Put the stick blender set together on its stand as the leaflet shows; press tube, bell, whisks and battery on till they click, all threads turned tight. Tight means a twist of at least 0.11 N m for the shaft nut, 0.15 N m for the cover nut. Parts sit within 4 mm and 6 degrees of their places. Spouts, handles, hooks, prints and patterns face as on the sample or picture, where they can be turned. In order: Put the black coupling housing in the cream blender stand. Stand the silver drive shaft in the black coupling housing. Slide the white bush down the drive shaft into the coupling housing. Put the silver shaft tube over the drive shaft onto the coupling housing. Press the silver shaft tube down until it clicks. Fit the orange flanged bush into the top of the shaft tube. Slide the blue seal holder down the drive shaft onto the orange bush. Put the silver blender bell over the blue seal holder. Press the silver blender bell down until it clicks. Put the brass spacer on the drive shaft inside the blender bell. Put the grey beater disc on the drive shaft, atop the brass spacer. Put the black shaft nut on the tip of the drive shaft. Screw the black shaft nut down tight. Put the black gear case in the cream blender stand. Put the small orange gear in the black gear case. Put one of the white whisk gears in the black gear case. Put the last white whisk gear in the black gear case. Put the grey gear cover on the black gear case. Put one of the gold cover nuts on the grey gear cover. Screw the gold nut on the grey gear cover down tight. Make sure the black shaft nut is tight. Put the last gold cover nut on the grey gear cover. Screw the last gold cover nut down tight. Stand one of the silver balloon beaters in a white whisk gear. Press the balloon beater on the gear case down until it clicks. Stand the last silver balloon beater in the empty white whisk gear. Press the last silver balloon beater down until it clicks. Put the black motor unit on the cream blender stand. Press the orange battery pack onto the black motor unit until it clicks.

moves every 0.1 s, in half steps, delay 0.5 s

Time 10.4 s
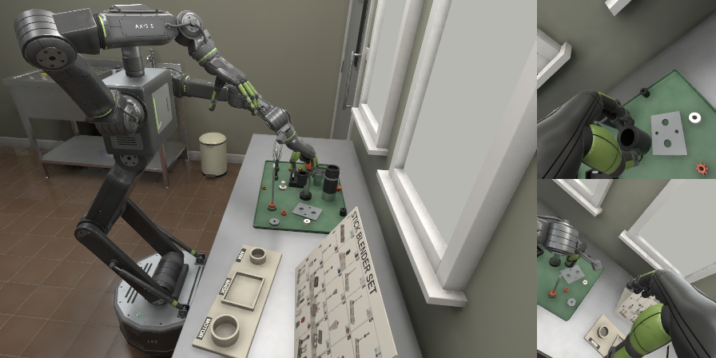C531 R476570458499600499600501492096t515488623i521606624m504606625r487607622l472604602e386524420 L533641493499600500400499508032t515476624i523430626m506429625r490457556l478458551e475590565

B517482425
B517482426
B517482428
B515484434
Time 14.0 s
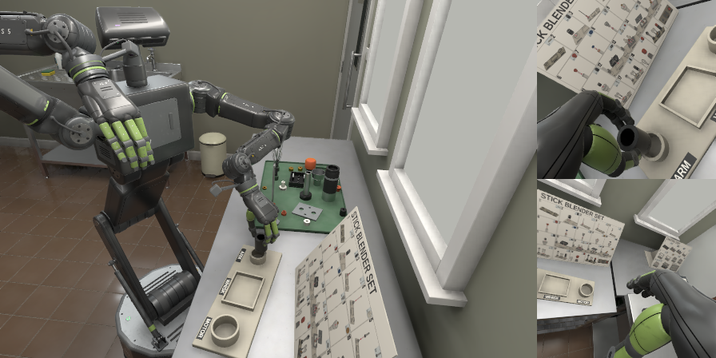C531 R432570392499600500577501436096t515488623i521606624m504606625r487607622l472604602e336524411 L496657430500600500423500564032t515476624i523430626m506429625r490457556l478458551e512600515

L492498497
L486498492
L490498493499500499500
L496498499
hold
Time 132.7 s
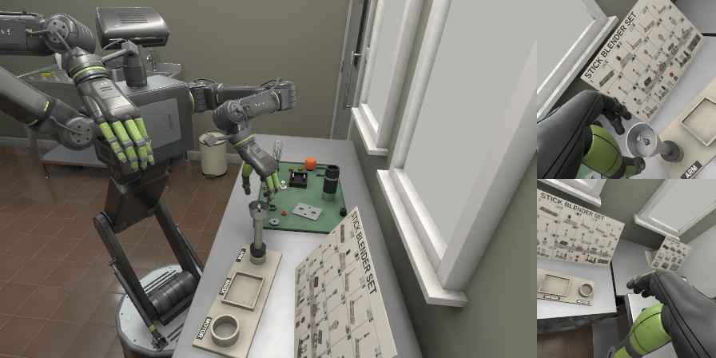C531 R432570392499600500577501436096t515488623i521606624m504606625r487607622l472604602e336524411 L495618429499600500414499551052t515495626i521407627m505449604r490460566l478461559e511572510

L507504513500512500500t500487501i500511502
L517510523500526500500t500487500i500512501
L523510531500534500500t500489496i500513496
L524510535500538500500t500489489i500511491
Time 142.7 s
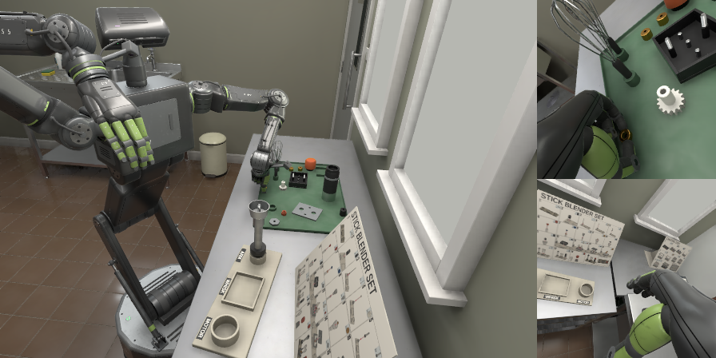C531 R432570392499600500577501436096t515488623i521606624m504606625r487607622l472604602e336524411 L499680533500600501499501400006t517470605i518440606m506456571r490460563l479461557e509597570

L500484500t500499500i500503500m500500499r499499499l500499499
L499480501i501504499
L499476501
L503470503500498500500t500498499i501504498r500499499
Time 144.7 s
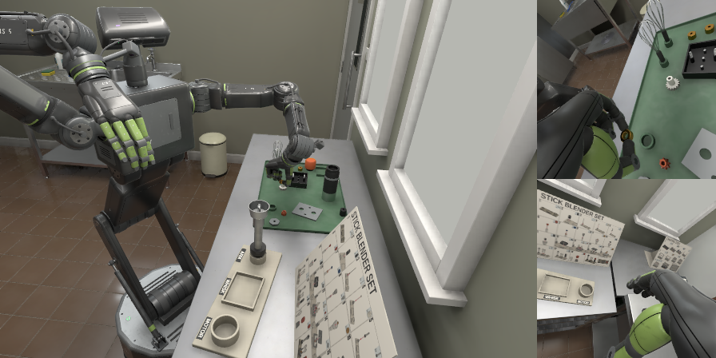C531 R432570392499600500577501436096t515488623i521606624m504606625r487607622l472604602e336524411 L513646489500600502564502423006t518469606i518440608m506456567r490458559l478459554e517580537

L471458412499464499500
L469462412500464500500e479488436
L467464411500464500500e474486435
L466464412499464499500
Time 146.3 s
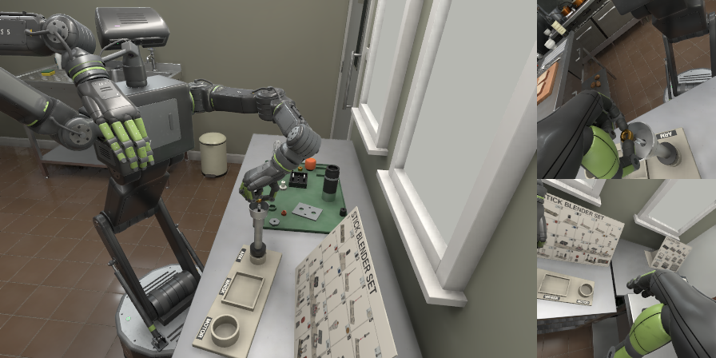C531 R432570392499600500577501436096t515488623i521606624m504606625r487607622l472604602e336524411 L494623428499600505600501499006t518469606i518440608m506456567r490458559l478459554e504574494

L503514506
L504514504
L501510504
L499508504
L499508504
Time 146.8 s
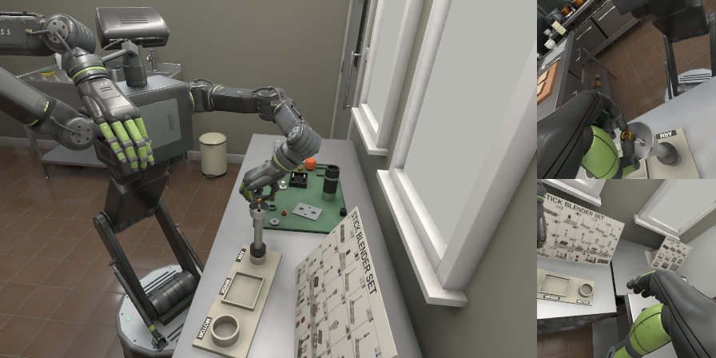C531 R432570391499600500577501436096t515488623i521606624m504606625r487607622l472604602e336524411 L494624428499600505600502498006t518469606i518440608m506456567r490458559l478459554e504575494

hold
L500500503
L500498503500500500500
hold
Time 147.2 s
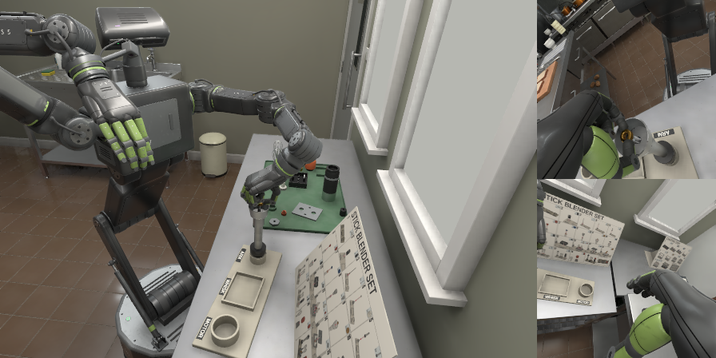C531 R432570391499600500577501436096t515488623i521606624m504606625r487607622l472604602e336524411 L495627428498600505600502499006t518469606i518440608m506456567r490458559l478459554e504577494

Lt500499500
Lt500499500i500501499
Lt500501500i500499500
Lt500504501i500497500
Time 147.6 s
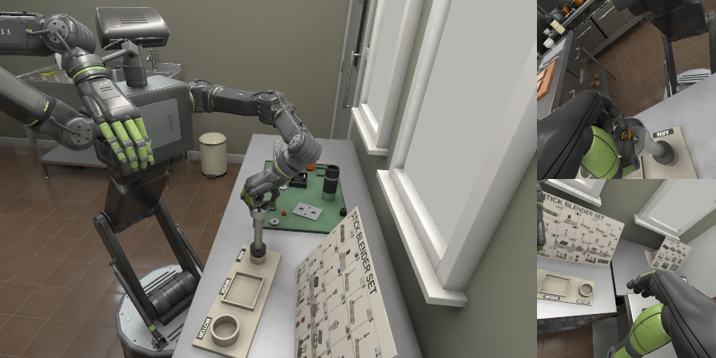C531 R432570391499600500577501436096t515488623i521606624m504606625r487607622l472604602e336524411 L495628428498600505600502499006t518469606i518440608m506456567r490458559l478459554e504577494

Lt500506501i500495500
Lt499507499i499492499m500500503r500501503l500500502
Lt499502499i499494500m500500505r500502503l500500503
Li499497500m500500506r500502504
L500494503r500501503
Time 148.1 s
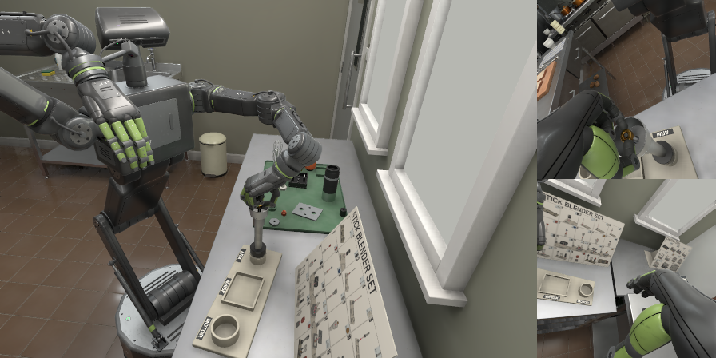C531 R432570391499600500577501436096t515488623i521606624m504606625r487607622l472604602e336524411 L495628428498600505600502498007t518470607i518439608m506456567r490458559l478459554e504577494

L500478503m500500503l500500502
L497462503r500500502
L497458503r500500502
L499464504l501501501e494478494
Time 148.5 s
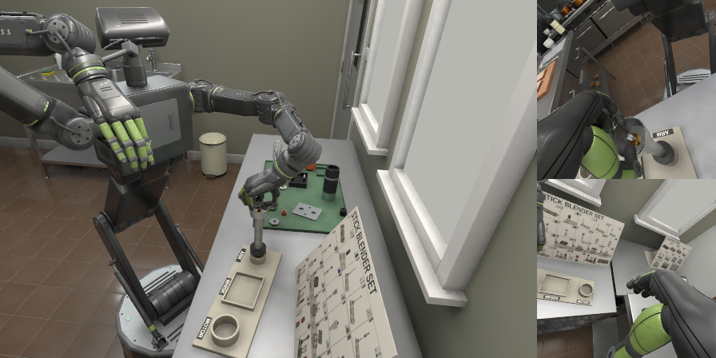C531 R432570391499600500577501436096t515488623i521606624m504606625r487607622l472604602e336524411 L495628428498600505600502498017t517476607i517432608m506456570r490460562l478459556e504577494

L500478503l501502502
Ll501501501
hold
hold
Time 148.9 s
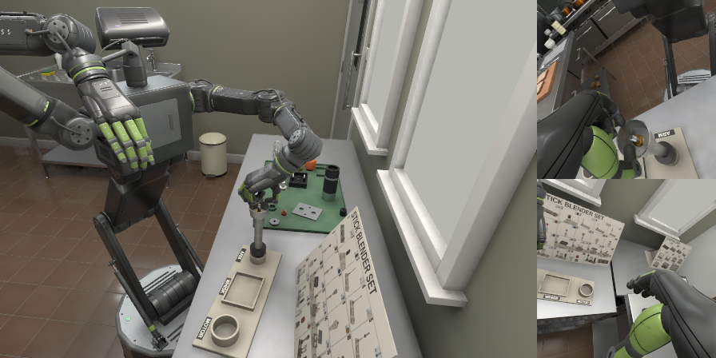C531 R432570391499600500577501436096t515488623i521606624m504606625r487607622l472604602e336524411 L495623428498600505600502498016t517475607i517432608m506456574r490460565l478459558e503575493

hold
L500498506
L499498507
hold
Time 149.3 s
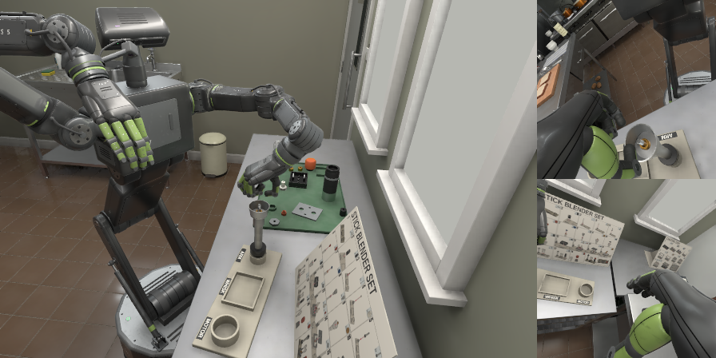C531 R432570391499600500577501436096t515488623i521606624m504606625r487607622l472604602e336524411 L495619428498600505600502498016t517475607i517432608m506456574r490460566l479461559e503572493

hold
hold
L506502525t499509501i499491500
L514508551
L521520575t499508500
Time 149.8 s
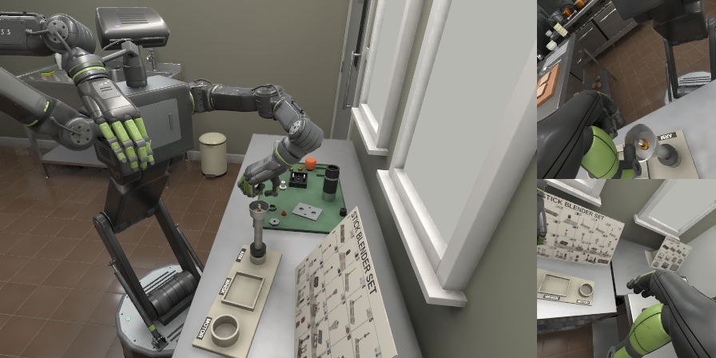C531 R432570392499600500577501436096t515488623i521606624m504606625r487607622l472604602e336524411 L495619428498600505600502499016t517475607i517432608m506456574r490460566l479460559e503572494

L524534589497500500500e543510588
L526544593e537514593
L524550589e529522582
L523560582499500501500e521528575
L521568578497500500500
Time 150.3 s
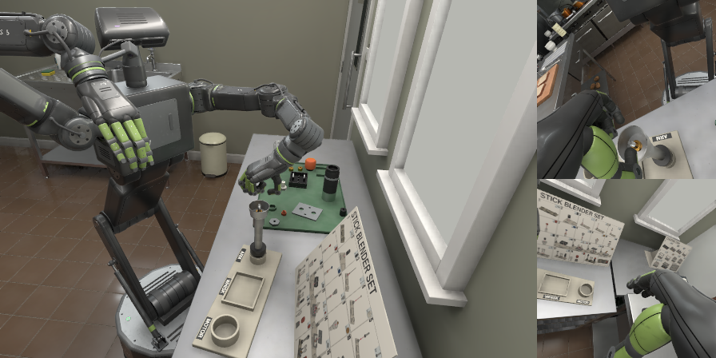C531 R432570391499600500577501436096t515488623i521606624m504606625r487607622l472604602e336524411 L497621435498600505600502498027t516482608i516424608m506456574r490460566l479460559e509573504

L519572572
L517578565
L516586555499500499500e503534537
L511590545e500536528
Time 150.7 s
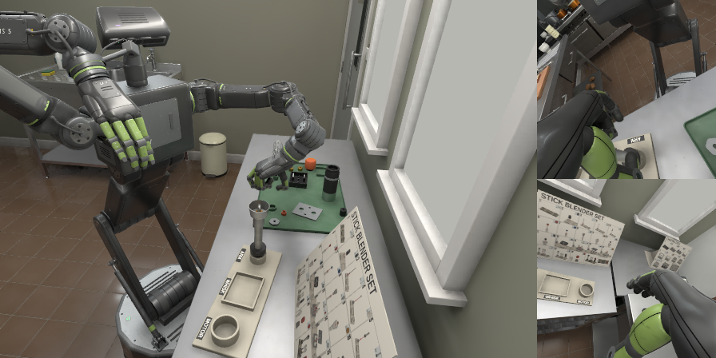C531 R432570392499600500577501436096t515488623i521606624m504606625r487607622l472604602e336524411 L502631455498600504600502498030t516484607i516423608m506456574r490460566l479460559e516578523

L507588533e499538513
L504582521499500499500e497536503
L503562511
L500542506
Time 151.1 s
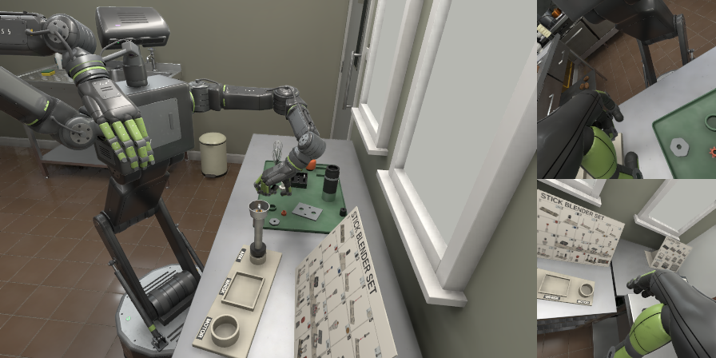C531 R432570392499600500577501436096t515488623i521606624m504606625r487607622l472604602e336524411 L507648469498600502600502499030t516484607i516423608m506456574r490460566l479460559e517585536

L500520503
hold
hold
hold
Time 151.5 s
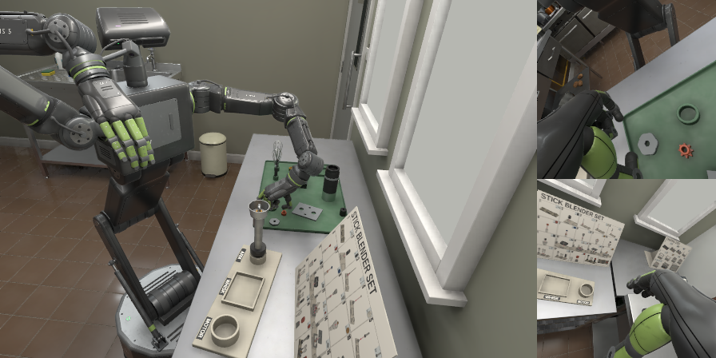C531 R432569392499600500577501436096t515488623i521606624m504606625r487607622l472604602e336524411 L508667475499600501600501499030t516484607i516423608m506456574r490460566l479460559e517593537

hold
hold
L499496499
L497496497
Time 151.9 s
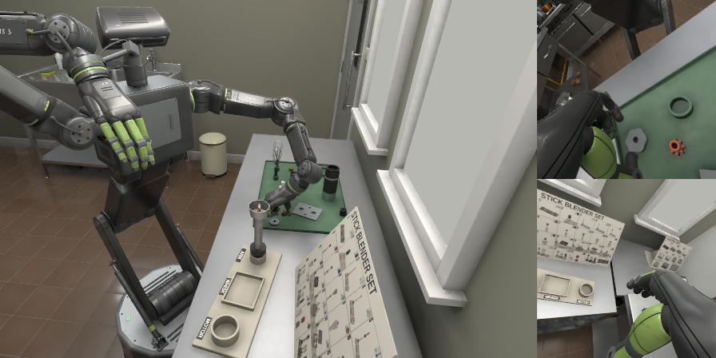C531 R432570392499600500577501436096t515488623i521606624m504606625r487607622l472604602e336524411 L508671476499600501600501499030t516484607i516423608m506456574r490460566l479460559e517595537

hold
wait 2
L497514503
L497528503499500501500
L497532503
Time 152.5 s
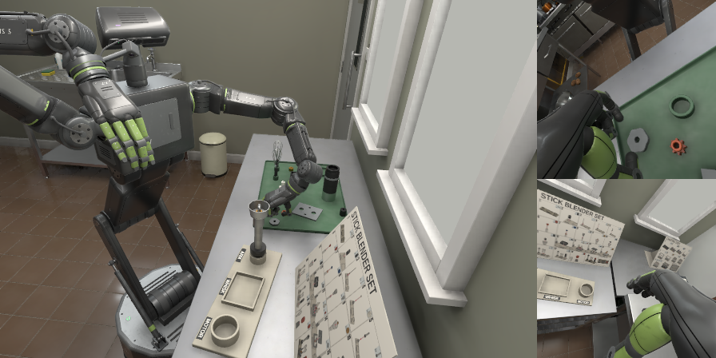C531 R432570392499600500577501436096t515488623i521606624m504606625r487607622l472604602e336524411 L508671475499600501600501499030t516484607i516423608m506456574r490460566l479460559e517595537

L499528501
L499520501
L499514501
L499510501
L499508501
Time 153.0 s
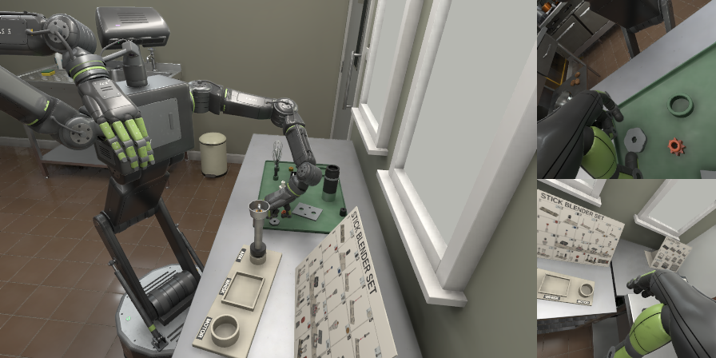C531 R432570392499600500577501436096t515488623i521606624m504606625r487607622l472604602e336524411 L508675475498600501600502499030t516484607i516423608m506456574r490460566l479460559e516598536

L499508501
Lt501495500i501506500
Lt501488499i501512500
hold
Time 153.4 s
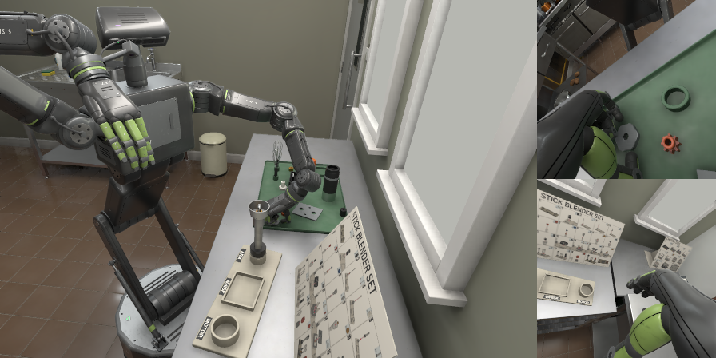C531 R432570392499600500577501436096t515488623i521606624m504606625r487607622l472604602e336524411 L508680475498600500600502499030t516484607i516423608m506456574r490460566l479460559e516600535

Lt500499500i500501500
Lt500500499i500500499m500500497r500499498l500500498
Lr500500497
Lt500497500i500502500m500500497r500500497l500500497
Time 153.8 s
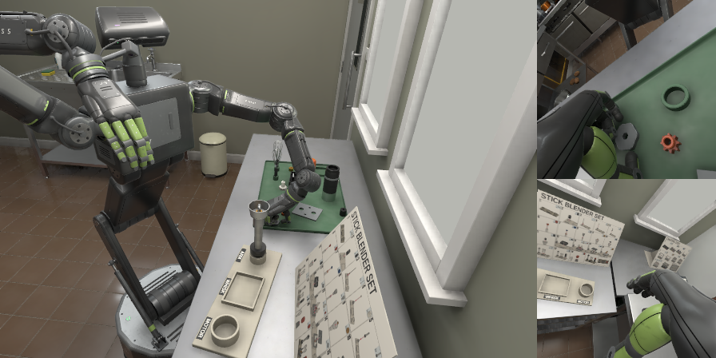C531 R432570392499600500577501436096t515488623i521606624m504606625r487607622l472604602e336524411 L508680475499600500600501499027t516483607i517425607m506456574r490460566l479460559e516600535

Lm500500497r500500497
Lm500500497r500500497l500500498
Lm500500497r500499498l500499498
L499498504e501492499
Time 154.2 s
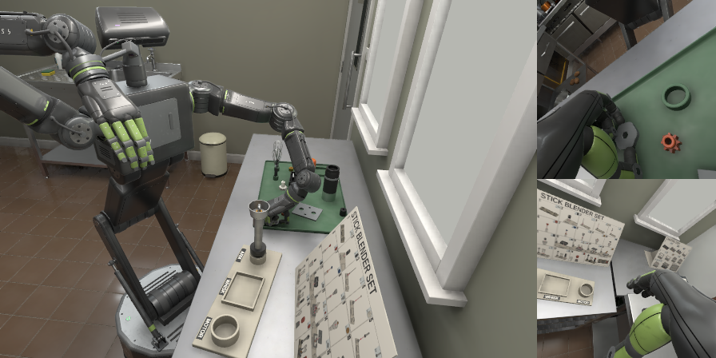C531 R432570392499600500577501436096t515488623i521606624m504606625r487607622l472604602e336524411 L508680475498600500600502499021t516479606i517429606m506456573r490460565l479460558e516600535

L499490504
L499482501m500500499r500499499l500500499
L499476501i501504499
L499470501
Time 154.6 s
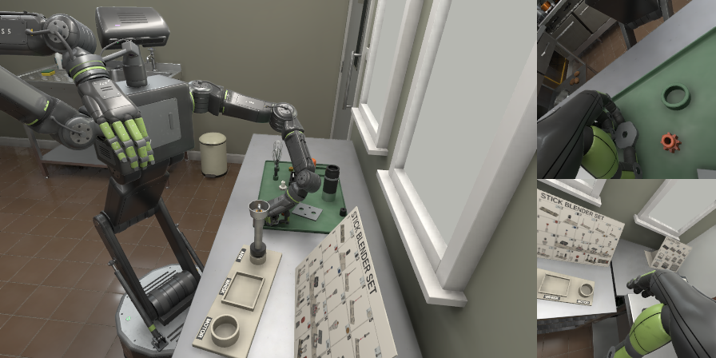C531 R432570392499600500577501436096t515488623i521606624m504606625r487607622l472604602e336524411 L508680475499600500600501499020t516478606i517429606m506456569r490460561l478460555e516600535

L499460501
L499436496
L499412490e506458503
L497400483e504452499
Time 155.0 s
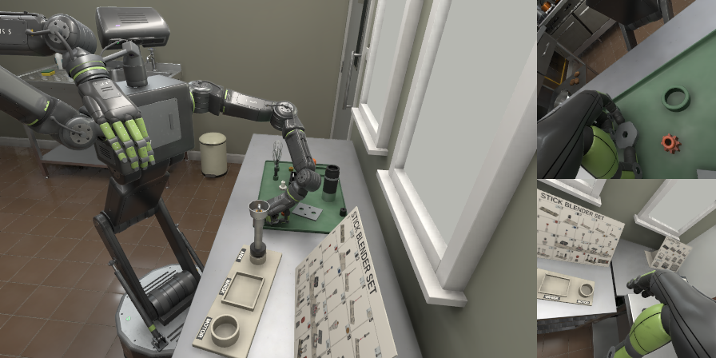C531 R432570392499600500577501436096t515488623i521606624m504606625r487607622l472604602e336524411 L508678475498600500600502499020t516478606i517429607m506456567r490459560l478459554e516597536

L491398475501498501500e503456489
L486402466501496501500e503460480
L479408459501494501500e500464472
L474412449501492501500e497462463
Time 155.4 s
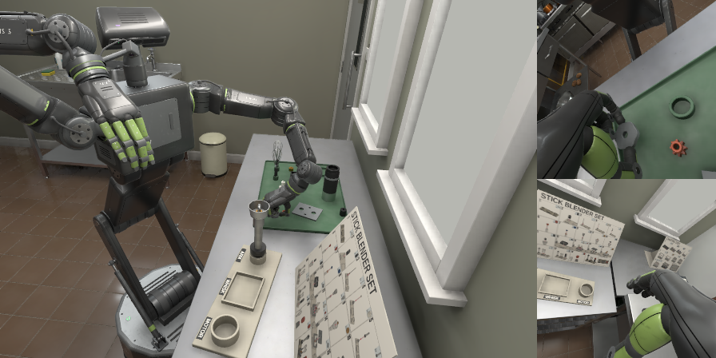C531 R432570392499600500577501436096t515488623i521606624m504606625r487607622l472604602e336524411 L508667475499600500600501499020t516478606i517429607m506456567r490459560l478459554e517591538

L472420441501492501500
L469428432501492501500
L467434425500492500500
L469446418500490500500e483476424
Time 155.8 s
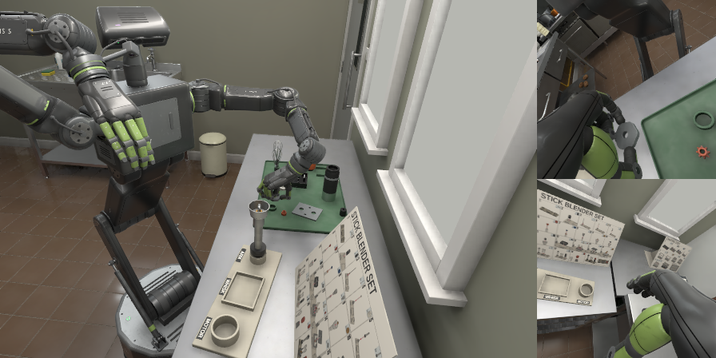C531 R432570392499600500577501436096t515488623i521606624m504606625r487607622l472604602e336524411 L506645468498600501600502501020t516478606i517429607m506456567r490459559l478459554e517582534

L473456414500490500500e476476419
L480472412501492501500
L487488419500492500500
L493506442500494500500
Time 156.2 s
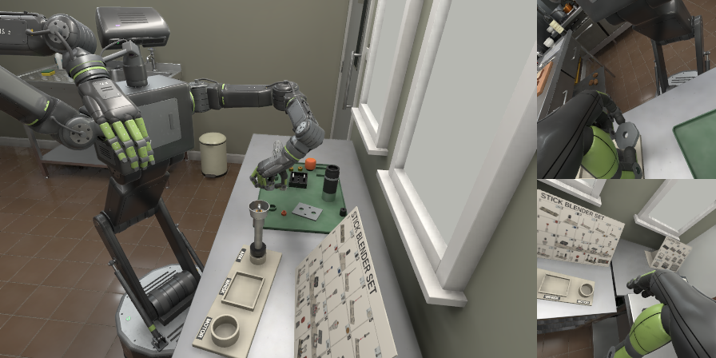C531 R432570392499600500577501436096t515488623i521606624m504606625r487607622l472604602e336524411 L500629454497600502600503507020t516478606i517429607m506456567r490459559l478459554e516576522

L498516467
L500512489499498499500
L500502500
hold
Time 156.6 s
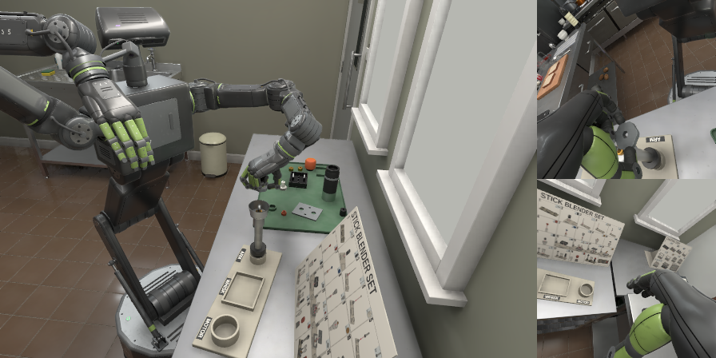C531 R432570392499600500577501436096t515488623i521606624m504606625r487607622l472604602e336524411 L495621435496600504599503513020t516478606i517429607m507456567r490459559l478459554e509573504

hold
hold
hold
hold
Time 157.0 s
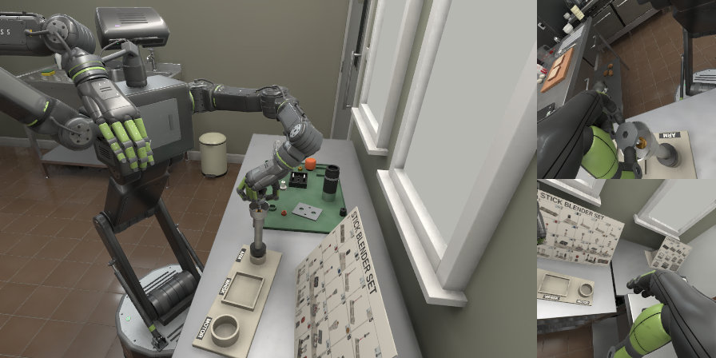C531 R432570391499600500577501436096t515488623i521606624m504606625r487607622l472604602e336524411 L494624428497600504599503516020t516478606i517429607m507456567r490459559l478459554e507575500

L501500504
hold
hold
hold
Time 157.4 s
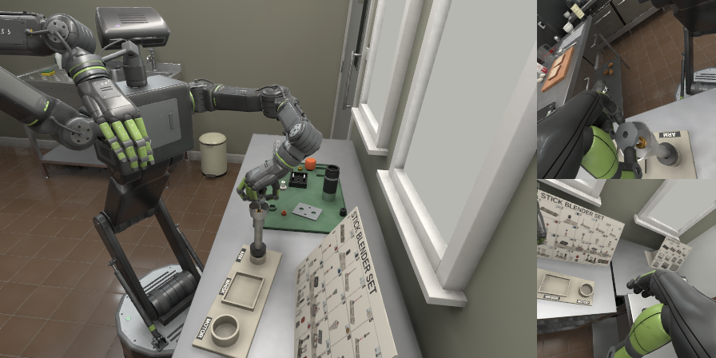C531 R432570392499600500577501436096t515488623i521606624m504606625r487607622l472604602e336524411 L494623428497600503599502516020t516478606i517429607m506456567r490459559l478459554e507575500

L499506501
L499516501
L499518501499500499500t501497499i500503499
L499512501
L500508503
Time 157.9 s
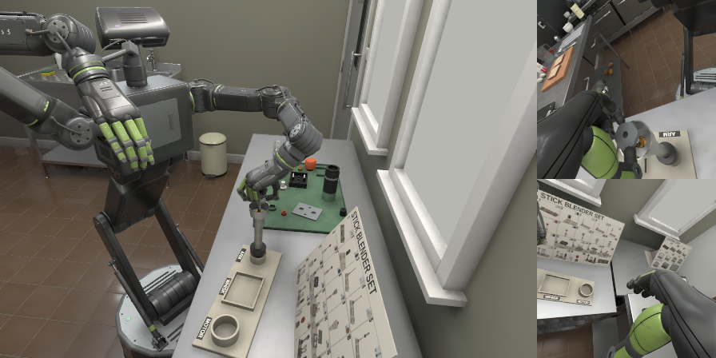C531 R432570392499600500577501436096t515488623i521606624m504606625r487607622l472604602e336524411 L495624428497600503599502516020t516478606i517429607m506456567r490459559l478459554e507575500

L500508503
hold
hold
hold
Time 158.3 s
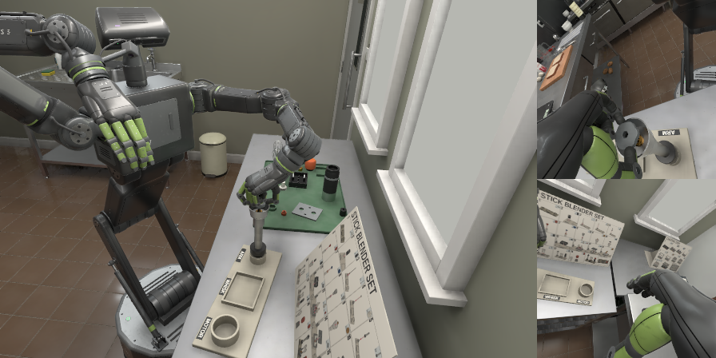C531 R432570391499600500577501436096t515488623i521606624m504606625r487607622l472604602e336524411 L495627428498600503599502516020t517478606i517429607m506456567r490459559l478459554e507577500

Lt500499500i500502500
Lt499500500i500501500
Lt500502500i500498500
Lt498504500i500496500
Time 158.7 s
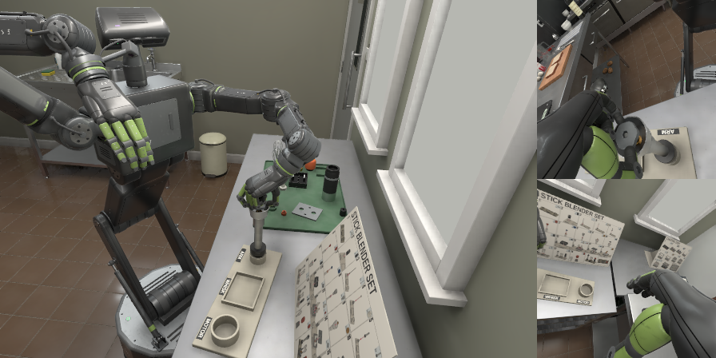C531 R432570392499600500577501436096t515488623i521606624m504606625r487607622l472604602e336524411 L495628428498600503599502516020t517478606i517429607m506456567r490459559l478459554e507577500

Lt499505500i499495500
hold
Lt500504500i499496500
Lt500504500
L501490504i499496501e499492499
L500470503i500498501e496478501
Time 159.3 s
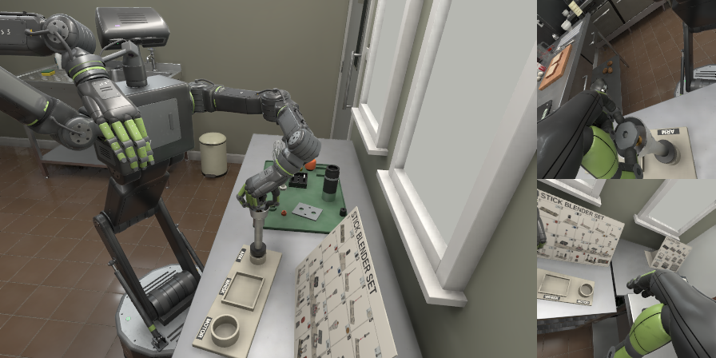C531 R432570391499600500577501436096t515488623i521606624m504606625r487607622l472604602e336524411 L495628428498600503599502516023t516480606i517427607m506456567r490459559l478459554e507577500

L499458504t501500500i500500501m500500501r500500501l500500501
L499460504t500499500i500501500m500500504r500500502l500500502
R499496504 L499470504m500500505
Lm500500505r500500502l500500502
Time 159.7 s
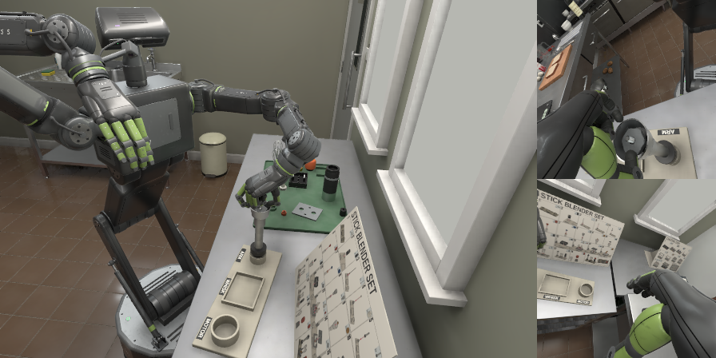C531 R432570391499600500577501436096t515488623i521606624m504606625r487607622l472604602e336524411 L495628428498600503599502516029t516484607i516423607m506456567r490459559l478459554e507577500

Lr500500502
L500498503t500501500m500500502l500500502
Lr500500502
Lm500500501r500500502
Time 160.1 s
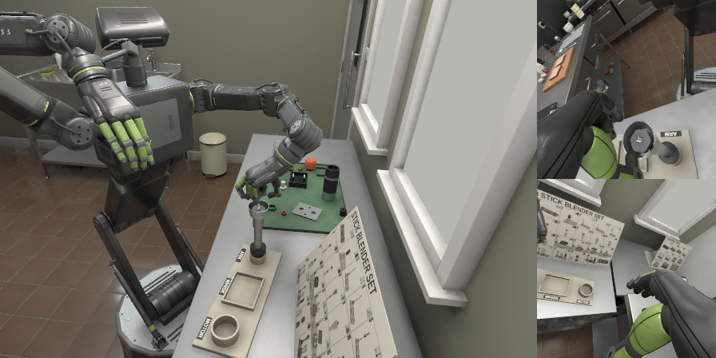C531 R432570392499600500577501436096t515488623i521606624m504606625r487607622l472604602e336524411 L495620428498600503599502516028t516483607i516423608m506457570r490459561l478460555e507572500

Ll501500501
Lt500501502i500498504m500500503r500501501
Lt502507511i501490513m499497518r500501501
Lt501516516i503480516m498483538l500501501
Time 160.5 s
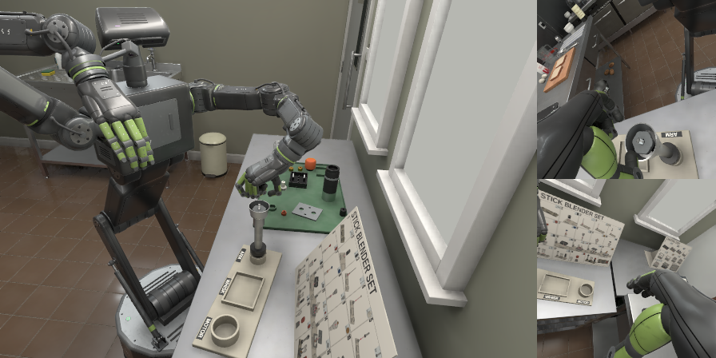C531 R432570391499600500577501436096t515488623i521606624m504606625r487607622l472604602e336524411 L495620428498600503599502516029t516484607i516423607m506457574r490459564l478460558e507572500

Lt498524513i507476511m499452546r500500501
Lt500520506i505486505m501442532
Lt499512500i505496501m502461512
Lt499505499i502498500m501478500
hold
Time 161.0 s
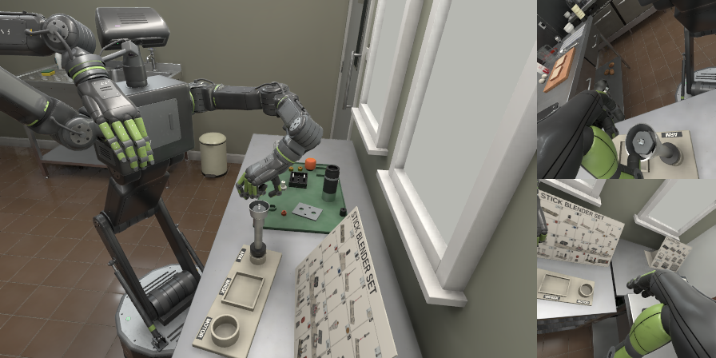C531 R432570392499600500577501436096t515488623i521606624m504606625r487607622l472604602e336524411 L495620428498600503599502516044t518491618i517411621m505454594r490460565l479460559e507572500

hold
hold
L511486514497494500500t500491501i500504500m500505500
L528474528497488500500t500483501i500512500m500513500
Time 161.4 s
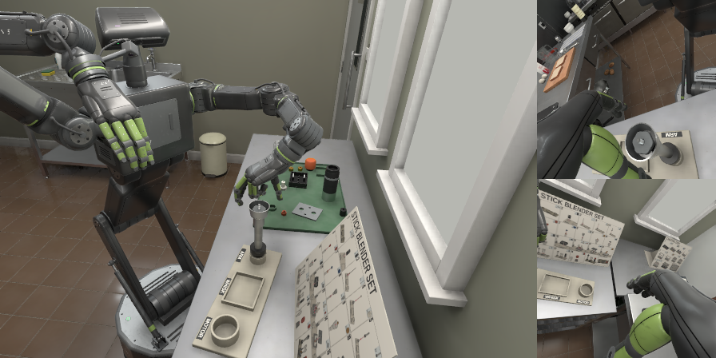C531 R432570392499600500577501436096t515488623i521606624m504606625r487607622l472604602e336524411 L495620428498600503599502516096t516511623i523399626m506399626r490460566l478461559e507572500

L550478547497482497500m500513500
L564490563497476497500t500487500m500512500e529490573
L571504570496474496500t500486500i501509499m500512500e529496582
L571516570496472496500t500485500i501513500m500512500e524504583
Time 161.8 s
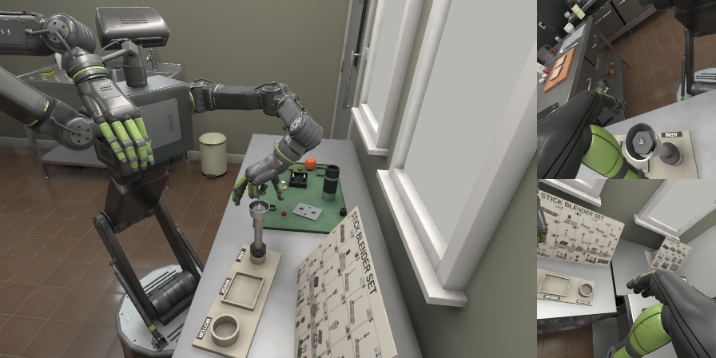C531 R432570391499600500577501436096t515488623i521606624m504606625r487607622l472604602e336524411 L496619429498600502598502518096t515510623i523397625m506394625r490460566l478461559e508572501

L570526566496472496500t500486500i500513500m500512500
L571530565497472494500i500512500m500512500
L568532562499470496500t500499500i500505500m500510500
L567534561499470496500t500499500i500505500m500505500e504512561
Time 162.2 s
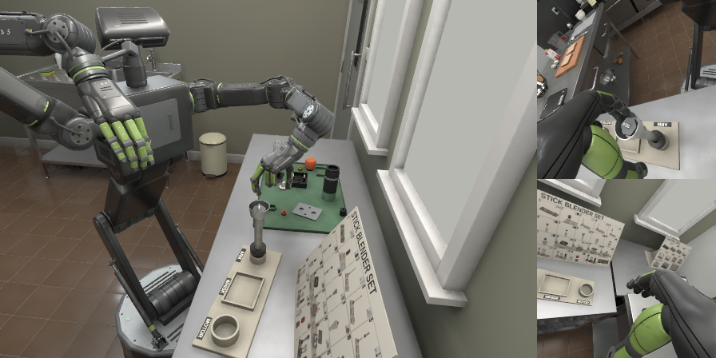C531 R432570392499600500577501436096t515488623i521606624m504606625r487607622l472604602e336524411 L509617440500600500594500534066t515491624i523410625m506411625r490460566l478461559e513570517

L569538561497470494500i500501500m501500500e503514557
L569538558499470493500t500495500i500503500m500501500r500500498l501500498e500516551
L569540558500468494500t500499500i500501500m500501500r499500500l501500500e499516544
L569542555500468494500t500496499i500503499m500504499r500500498l500500499e496518541
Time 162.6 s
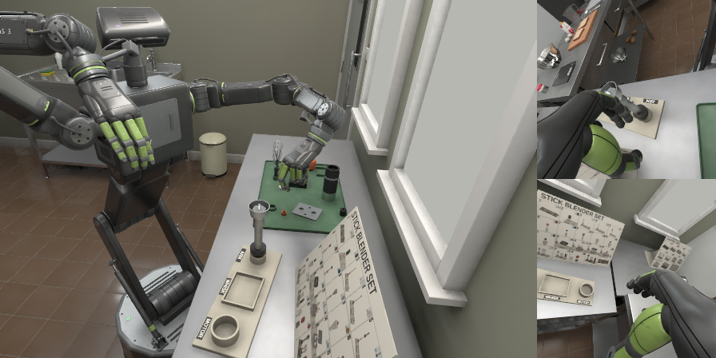C531 R432570392499600500577501436096t515488623i521606624m504606625r487607622l472604602e336524411 L524623454504600498584498554037t515478624i524426625m506426625r490460566l478461559e517574533

L567544552500468494500t500501500i500501500m500501500r500500501l500500501e496522535
L567546552499468493500e499518527
L567550549499470493500m500499501
L565552548500470494500
